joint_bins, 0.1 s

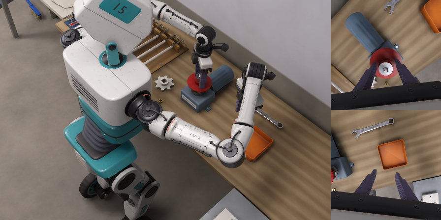R joints 103 76 -81 107 -80 110 -126, 388 -400 193, 0 0 -100, -35 -94 0, 61. L joints 108 -11 -98 67 111 -87 47, 422 -127 145, 0 0 -100, -50 -87 0, 62. Torso joints 358. Base. Camera -497 -899 1495, 41 44 -80, 75 -66 2

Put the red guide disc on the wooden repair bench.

128 128 128 128 128 128 128 121 128 128 128 128 128 128 128 44 128 128 128 128
